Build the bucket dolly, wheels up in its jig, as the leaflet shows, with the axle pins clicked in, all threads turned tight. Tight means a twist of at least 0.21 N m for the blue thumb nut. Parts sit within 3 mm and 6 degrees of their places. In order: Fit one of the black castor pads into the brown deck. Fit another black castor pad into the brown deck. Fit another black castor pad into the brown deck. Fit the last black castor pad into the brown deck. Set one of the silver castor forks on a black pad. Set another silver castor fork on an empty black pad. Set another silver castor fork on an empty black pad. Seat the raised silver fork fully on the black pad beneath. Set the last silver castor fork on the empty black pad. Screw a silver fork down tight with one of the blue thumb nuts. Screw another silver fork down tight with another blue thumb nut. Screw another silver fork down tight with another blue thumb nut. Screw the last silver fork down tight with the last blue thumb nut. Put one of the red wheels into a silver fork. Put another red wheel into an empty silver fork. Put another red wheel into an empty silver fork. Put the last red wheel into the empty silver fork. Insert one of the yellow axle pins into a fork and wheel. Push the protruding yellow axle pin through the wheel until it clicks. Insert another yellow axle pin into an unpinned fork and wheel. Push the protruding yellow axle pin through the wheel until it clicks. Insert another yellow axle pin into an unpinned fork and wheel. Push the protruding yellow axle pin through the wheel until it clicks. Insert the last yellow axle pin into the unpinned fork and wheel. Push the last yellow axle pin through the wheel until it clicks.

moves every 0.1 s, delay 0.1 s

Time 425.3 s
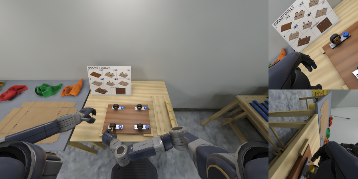C549 R457674298502568573400500502016t515525624i515568625m507543574r490541566l479539559e557625280 L423655319500600500500500400042t515482624i524425625m506424625r490460566l479460559e371569244 E500549

R513498497
R514498499
R511499502
R505499504
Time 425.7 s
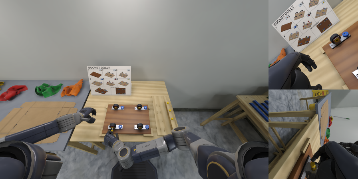C549 R462674298502568573400500502016t515525624i515568625m507543574r490541566l479539559e562624281 L423655319500600500500500400042t515482624i524425625m506424625r490460566l479460559e371569244 E500549

R502499505
R501499507
R502500510i499501501
R502500512i499502501
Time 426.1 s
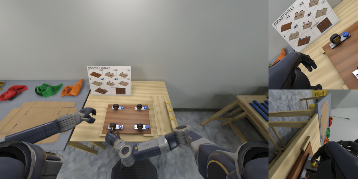C549 R462673299501569573400500501015t515525624i516566625m507543574r490541566l479539559e562624282 L423655320501600500500500400042t515482624i524425625m506424625r490460566l479460559e371569245 E500549

R503500513i498503501
R503500515i498504501
R504500517i498505501
R504500516i498505501
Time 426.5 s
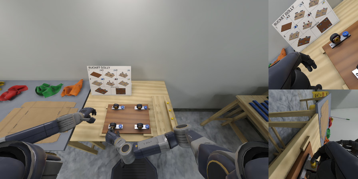C549 R462674302501569573400500501015t515525624i516566625m507544574r490541566l479539559e563623284 L423655320500600500500500400042t515482624i524425625m506424625r490460566l479460559e371569245 E500549

R503500509
R502500501i497505500
R502500495
R500500489
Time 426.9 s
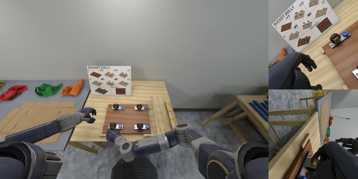C549 R462674303502569573400501502016t515525624i515569625m507544574r490541566l479539559e563623283 L423655320500600500500500400042t515482624i524425625m506424625r490460566l479460559e371569245 E500549

R500500489i499500500
R500499493i500498500
Ri501497500
hold
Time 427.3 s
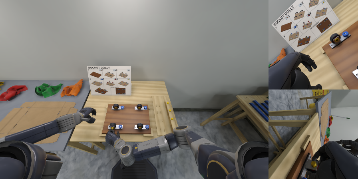C549 R462674299502568573400501502017t515525624i514570626m507544574r490541566l479539559e562624281 L423655319500600500500500400042t515482624i524425625m506424625r490460566l479460559e371568244 E500549

hold
R502493498
R503485498499501500500e502497506
R511476500496503500500e508493509
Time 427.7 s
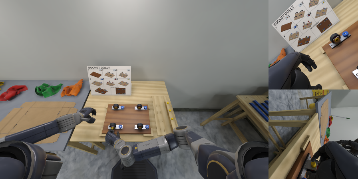C549 R462672299502569573400500502016t515525624i515569626m507544574r490541566l479539559e562623282 L423655319500600500500500400042t515482624i524425625m506424625r490460566l479460559e371569244 E500549

R520471504492504501500e517490510
R532473508487506501500e529486511
R542478512485508501500e537481509
R546485513484509502500e542478506
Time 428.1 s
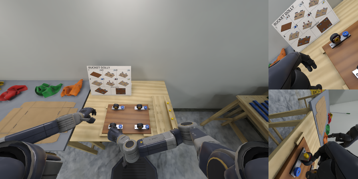C549 R473661301506578562400500510016t515525624i515569626m507544574r490541566l479539559e574617287 L423655319501600500500500400042t515482624i524425625m506424625r490460566l479460559e371568244 E500549

R545490513483510503500e543476502
R543494513483509503500
R543496512484509503500
R542498512484509504500
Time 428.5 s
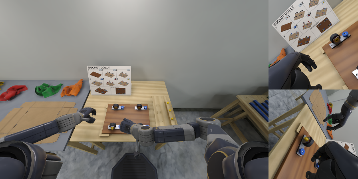C549 R492657306509591540403500523016t515525624i515569626m507544574r490541566l479539559e593606286 L423655319500600500500500400042t515482624i524425625m506424625r490460566l479460559e371568244 E500549

R541499512484509504500
R540499512484509505500
R540499512484509506500
R540500512484509506500
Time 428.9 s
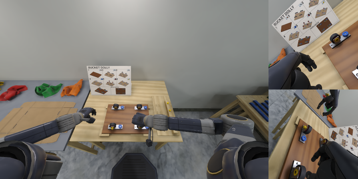C549 R509657311506599515407500536016t515525624i515569626m507544574r490541566l479539559e609589282 L423655319500600500500500400042t515482624i524425625m506424625r490460566l479460559e371568244 E500549

R538500511485508507500
R534500509487508507500
R532499509488508506500e508461500
R532500510488508506500e510488485
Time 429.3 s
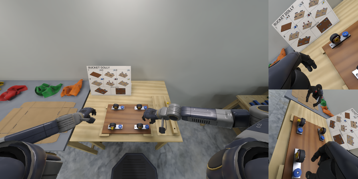C549 R525657315497600494412500547016t515525624i515569626m507544574r490541566l479539559e615569281 L423655319500600500500500400042t515482624i524425625m506424625r490460566l479460559e371568244 E500549

R535501511488508507500e514519464
R538500509487508509500
R541500509486508510500
R542501511486508511500
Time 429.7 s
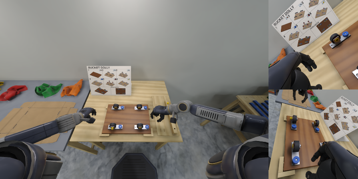C549 R541658320484596477419500558016t515525624i515569626m507544574r490541566l479539559e620579265 L423655319500600500500500400042t515482624i524425625m506424625r490460566l479460559e371568244 E500549

R542501512487508511500e499518485
R543503512488509511500e497514493
R546506512488509511500e495514500
R546510511488508511500e492516507
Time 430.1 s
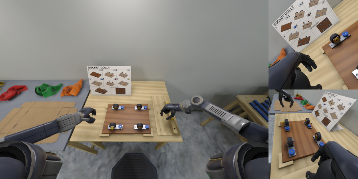C549 R559658325464585463427499569016t515525624i515569626m507544574r490541566l479539559e619586260 L423655319500600500500500400042t515482624i524425625m506424625r490460566l479460559e371568244 E500549

R542515510489507510500e488518515
R534519508492506508500e486517519
R521520505494505506500e486515518
R510517502496503504500e488513514
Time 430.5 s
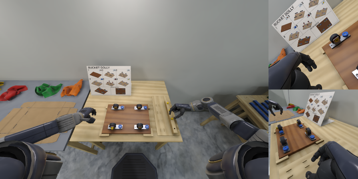C549 R575665329448573456435499576016t515525624i515569626m507544574r490541566l479539559e613594267 L422655319500600500500500400042t515482624i524425625m506424625r490460566l479460559e370568244 E500549

R503509499e494506507
hold
R501499499
hold
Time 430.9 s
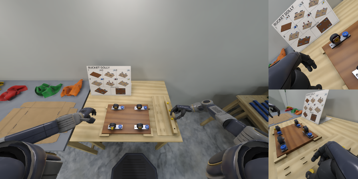C549 R576668329445570455436499577016t515525624i515569626m507544574r490541566l479539559e612595269 L423655319500600500500500400042t515482624i524425625m506424625r490460566l479460559e371568244 E500549

R500503499
R500510497500500499500
R500515496
R499515497
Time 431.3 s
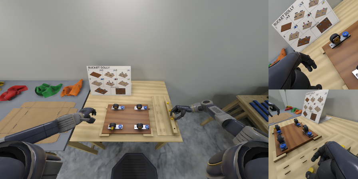C549 R577671328446571455436500577016t515525624i515569626m507544574r490541566l479539559e610597269 L423655319500600500500500400042t515482624i524425625m506424625r490460566l479460559e371568244 E500549

R499511498
R500505499
hold
hold
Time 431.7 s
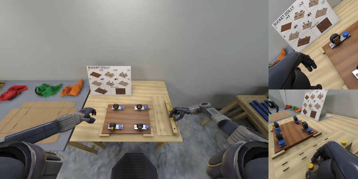C549 R576675328446571455436500577016t515525624i515569626m507544574r490541566l479539559e609599270 L423655319500600500500500400042t515482624i524425625m506424625r490460566l479460559e371568244 E500549

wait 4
R499500499
hold
hold
Rt500499500i500495500
R499501499
Ri500494500
Ri500494500
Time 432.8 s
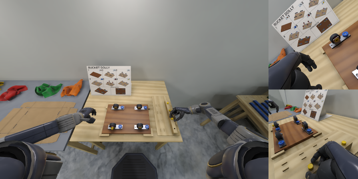C549 R576675328446571455436500577015t515524624i515565626m507544574r490541566l479539559e609599271 L423655319500600500500500400042t515482624i524425625m506424625r490460566l479460559e371568244 E500549

R500502498i500493499
Ri500493499
Ri500493499
Ri501495500
